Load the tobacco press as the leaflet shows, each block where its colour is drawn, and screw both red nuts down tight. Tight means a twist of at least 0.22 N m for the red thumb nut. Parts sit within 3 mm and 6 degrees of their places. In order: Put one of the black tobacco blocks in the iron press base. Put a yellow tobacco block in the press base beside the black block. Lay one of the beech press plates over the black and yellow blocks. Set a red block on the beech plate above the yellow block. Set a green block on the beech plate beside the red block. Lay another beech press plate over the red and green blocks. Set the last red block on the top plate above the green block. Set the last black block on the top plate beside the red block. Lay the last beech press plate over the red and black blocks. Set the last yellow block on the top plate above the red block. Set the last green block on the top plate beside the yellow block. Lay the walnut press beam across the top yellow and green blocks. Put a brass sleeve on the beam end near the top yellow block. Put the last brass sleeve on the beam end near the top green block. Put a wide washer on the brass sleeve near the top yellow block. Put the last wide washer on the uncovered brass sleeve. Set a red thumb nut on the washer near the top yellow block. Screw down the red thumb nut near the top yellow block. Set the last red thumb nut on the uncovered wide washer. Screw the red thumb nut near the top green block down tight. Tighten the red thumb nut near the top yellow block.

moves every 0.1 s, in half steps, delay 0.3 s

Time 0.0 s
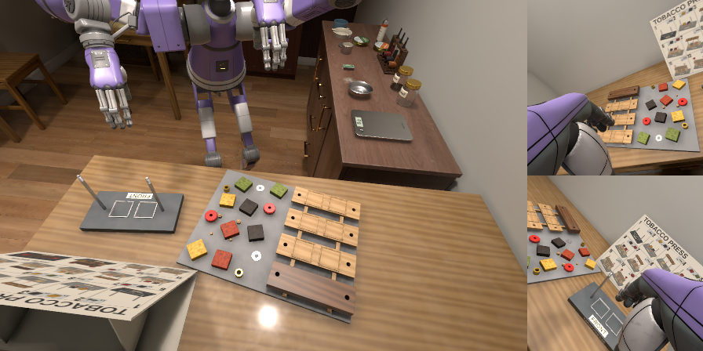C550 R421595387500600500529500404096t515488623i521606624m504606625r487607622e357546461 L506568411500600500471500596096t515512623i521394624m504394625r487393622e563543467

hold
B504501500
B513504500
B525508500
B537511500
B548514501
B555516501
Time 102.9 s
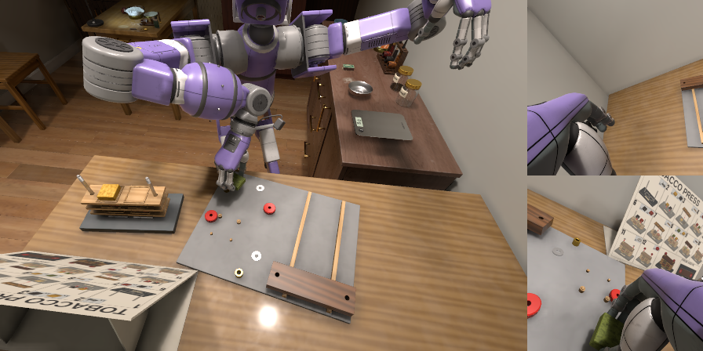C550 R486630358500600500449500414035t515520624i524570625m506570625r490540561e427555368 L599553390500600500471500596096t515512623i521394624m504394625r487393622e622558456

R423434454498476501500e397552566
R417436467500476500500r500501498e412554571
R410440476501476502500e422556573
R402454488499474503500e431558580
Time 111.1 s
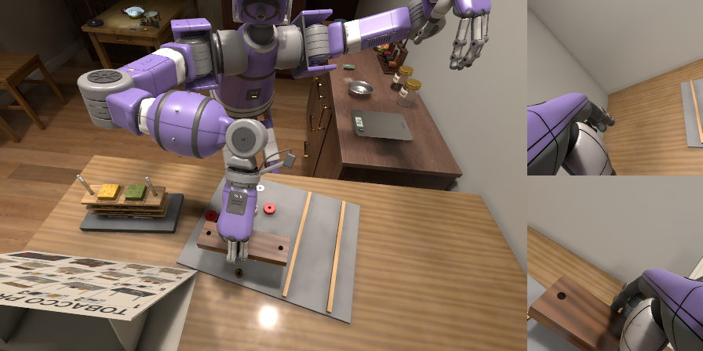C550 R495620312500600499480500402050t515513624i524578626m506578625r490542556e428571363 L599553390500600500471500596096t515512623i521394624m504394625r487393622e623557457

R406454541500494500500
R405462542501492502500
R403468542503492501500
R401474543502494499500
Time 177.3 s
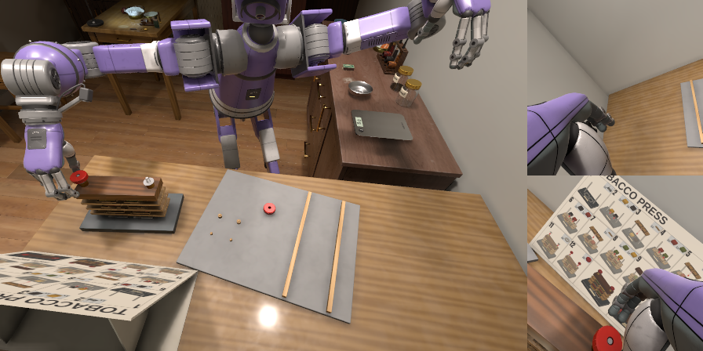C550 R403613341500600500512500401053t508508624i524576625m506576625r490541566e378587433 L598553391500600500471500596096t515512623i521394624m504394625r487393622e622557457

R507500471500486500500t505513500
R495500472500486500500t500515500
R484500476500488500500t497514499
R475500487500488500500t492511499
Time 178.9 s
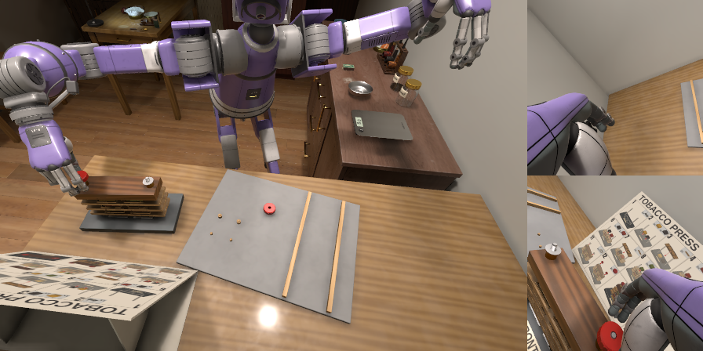C550 R402612345500600500545500411050t512511624i524576625m506576625r490541566e378588433 L599553391500600500471500596096t515512623i521394624m504394625r487393622e622557457

hold
R501484502t500498500i500504500m500504500
R507468501
R532462500500494500500
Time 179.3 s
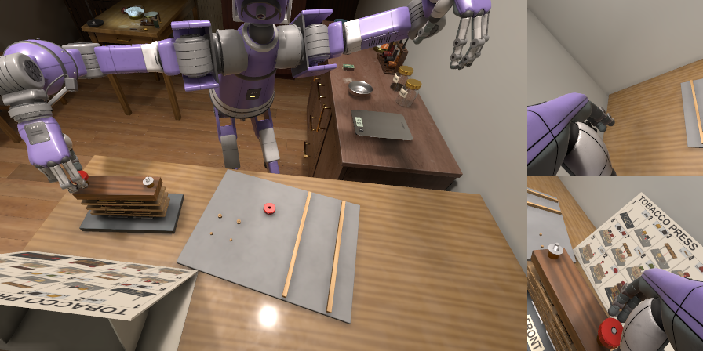C550 R401612345500600500545500411045t515516625i524576625m506576625r490541566e378588435 L599553390500600500471500596096t515512623i521394624m504394625r487393622e622557457

R563466500500486500500
R585480502500482500500
R600494502500480500500e503492466
R605500502500480500500e506494461
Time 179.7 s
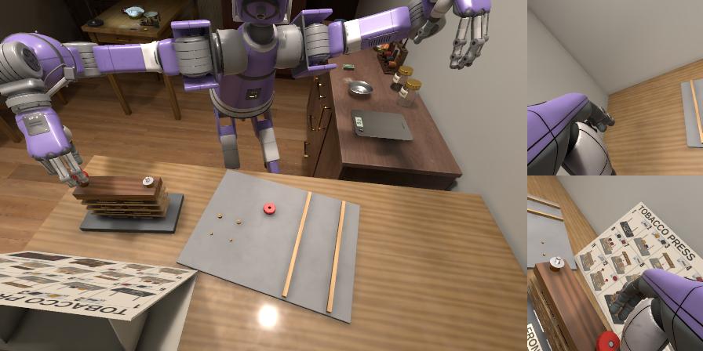C550 R408604346500600500549500413051t515514624i524580625m506580625r490541566e378586431 L599553390500600500471500596096t515512623i521394624m504394625r487393622e622557457

R607500503500478500500e507490454
R606500504502478499500e509486449
R605502502502478499500
R602508501499480498500
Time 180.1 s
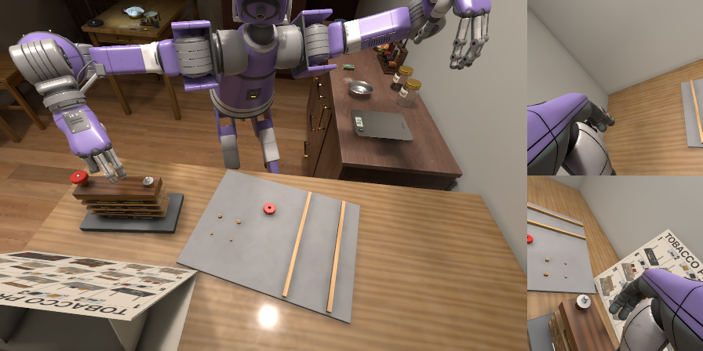C550 R430604346499600500562500421052t515514624i524580625m506580625r490541566e379584423 L599553390500600500471500596096t515512623i521394624m504394625r487393622e622557457

R605512502499478498500
R603522503499478498500
R598530501500480500500
R594538502500480500500
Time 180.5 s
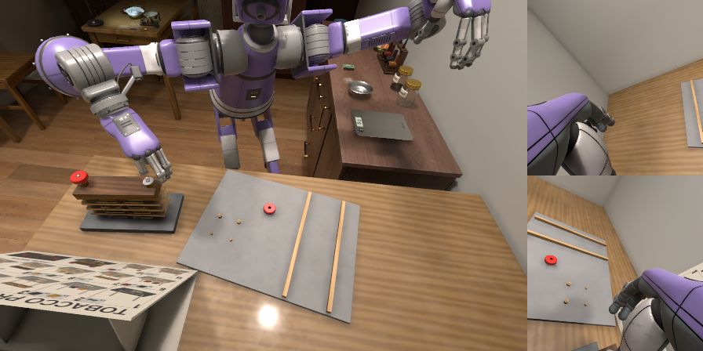C550 R450605347500600500572500431052t515514624i524580625m506580625r490541566e381581413 L599553390500600500471500596096t515512623i521394624m504394625r487393622e622557457

R594546502499478498500
R590548502499478498500e539494436
R592552503499478498500e545494432
R590552502499480498500e549498436
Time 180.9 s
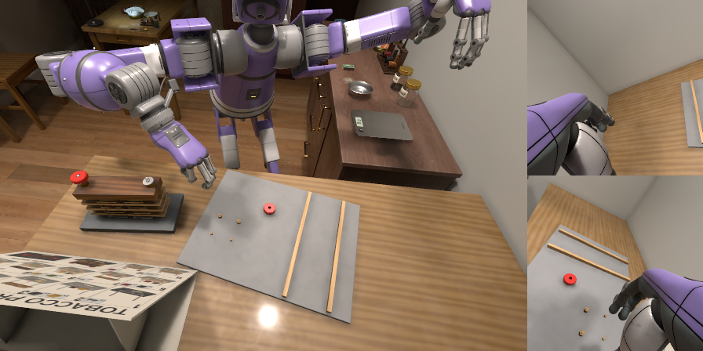C550 R471612347499600500582501443052t515514624i524580625m506580625r490541566e387579399 L599553390500600500471500596096t515512623i521394624m504394625r487393622e622557457

R591552501500480500500
R591550501500480500500
R588552503499480498500
R583554502499480498500
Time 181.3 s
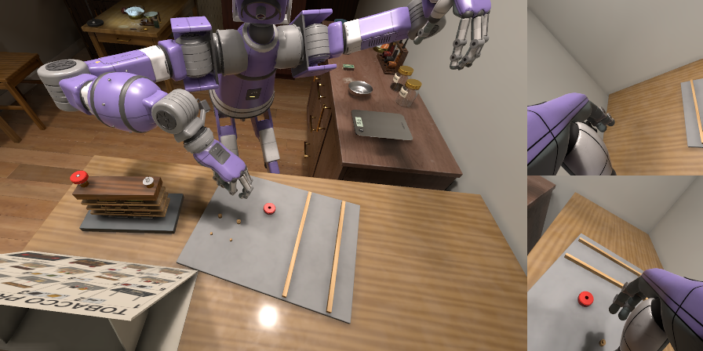C550 R491623348500600500590500457052t515514624i524580625m506580625r490541566e397578384 L599553390500600500471500596096t515512623i521394624m504394625r487393622e622557457

R572550501499484498500
R543542500499490498500e538512476
R518536501
R503520501
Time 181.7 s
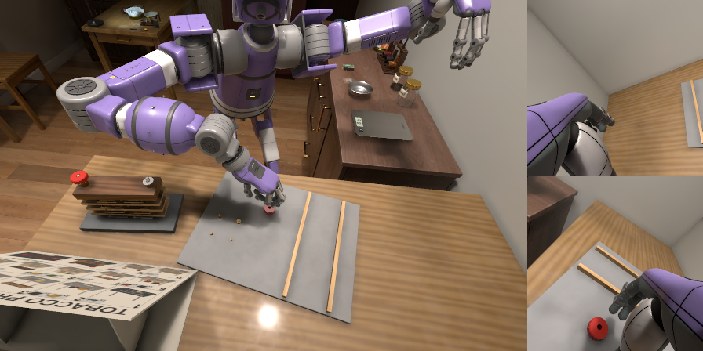C550 R511635348500600501596500472052t515514624i524580625m506580625r490541566e415583369 L599553390500600500471500596096t515512623i521394624m504394625r487393622e622557457

hold
R499500498
hold
hold
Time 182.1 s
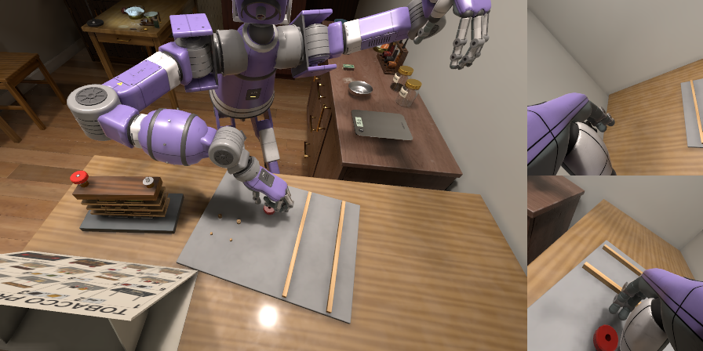C550 R513640348500600500596500474052t515514624i524580625m506580625r490541566e417584368 L599553390500600500471500596096t515512623i521394624m504394625r487393622e622557457

hold
R497510499t500506500i500495500m500495500
R497520499
R499524498i500495500m500495500
R500518500t500505500i500495500m500495500
R500510500499500503500t500504500i500495500m500495500
Rt500504500i500495500m500495500
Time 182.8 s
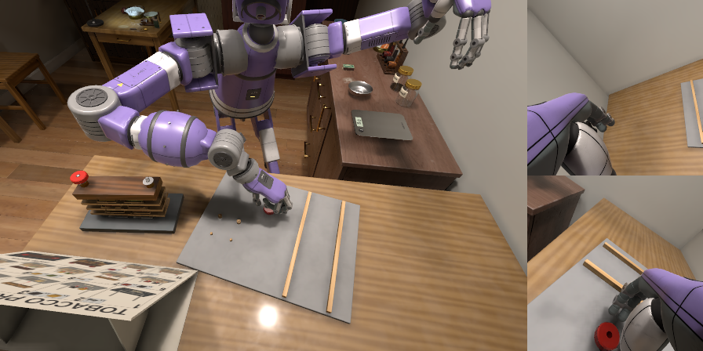C550 R513643348500600500596500474043t515518625i524576625m506576625r490541566e417586368 L599553390500600500471500596096t515512623i521394624m504394625r487393622e622557457

R500500500500500500500t500504500i500495500m500495500
Rt500505500i500495500m500495500
Rt500505500i500495500m500495500
Rt500501500i500499500m500499500
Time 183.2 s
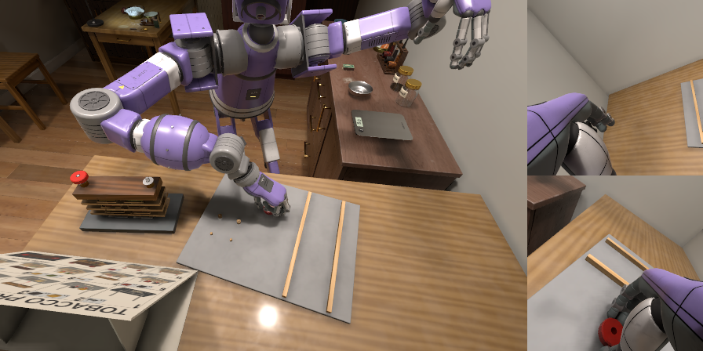C550 R513645348499600500596501474033t515523625i524570625m506570625r490541566e417586368 L599553390500600500471500596096t515512623i521394624m504394625r487393622e622557457

Rt501507498i500497499m500498499
R498498501t501513497i499495499m500496498r500500497
R487490501t502516496i499493498m500493497
R471478499t501514496r500500497
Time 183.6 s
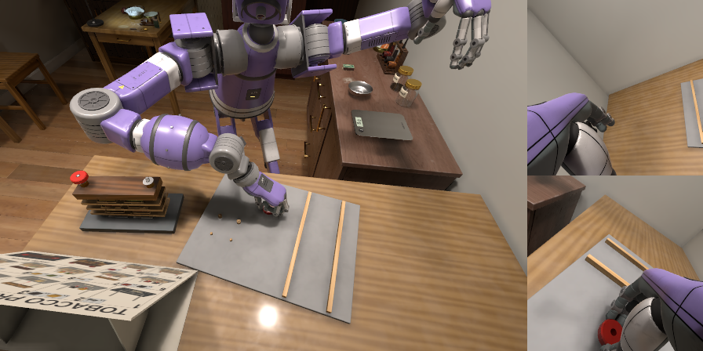C550 R513645348500600500596500474029t515523625i524568626m506567626r490541566e417586368 L599553390500600500471500596096t515512623i521394624m504394625r487393622e622557457

R449460497t501515496i499491497m500492497r500500497
R429446497i499491498
R417440498i499492498r500500497
R412434495
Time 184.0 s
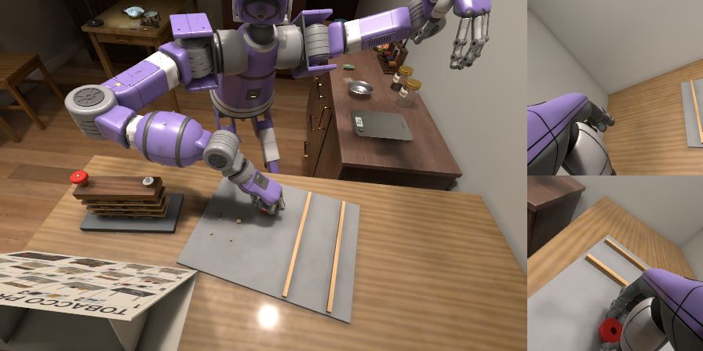C550 R507640348500600500596500473026t515526624i524567625m506567625r490541562e411584371 L599553390500600500471500596096t515512623i521394624m504394625r487393622e622557457

R412434495r500501497
R412434495
R412434495
R412436495r500501498
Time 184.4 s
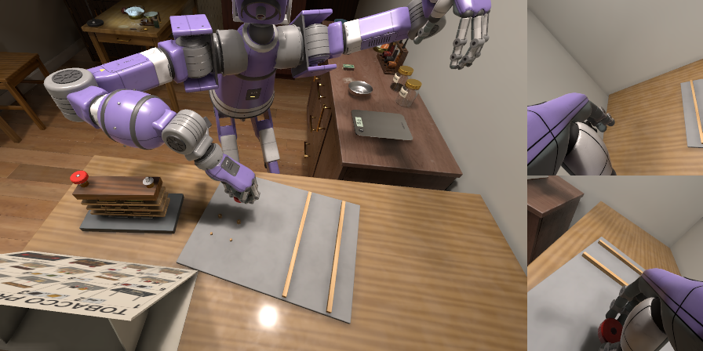C550 R491628347500600500596500473026t515526624i524567625m507567625r490541559e401581380 L599553390500600500471500596096t515512623i521394624m504394625r487393622e622557457

R409434494
R410438496
R403440495
R401450496
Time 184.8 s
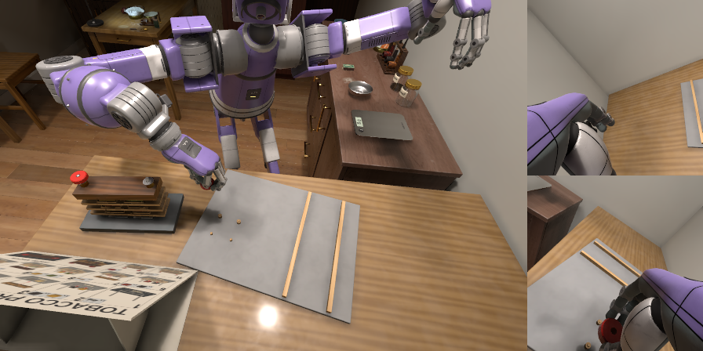C550 R469612346500600500596500474026t515526624i524567625m507567625r490542556e389579395 L599553390500600500471500596096t515512623i521394624m504394625r487393622e622557457

R403468495
R411488494
R440512497
R473528498
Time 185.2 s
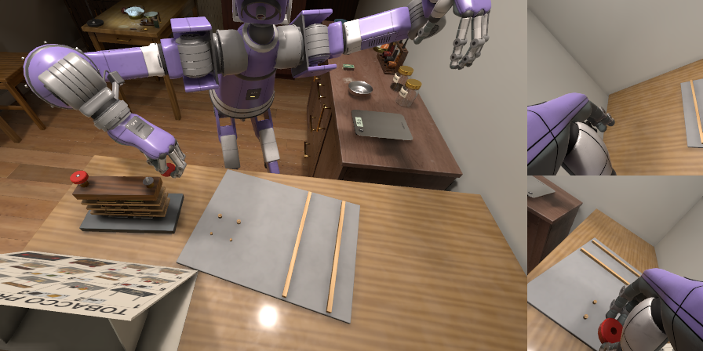C550 R451602346500600500596500474026t515526624i524567625m507567625r490542556e385579403 L599553390500600500471500596096t515512623i521394624m504394625r487393622e622557457

R493522499
R500508500
hold
hold
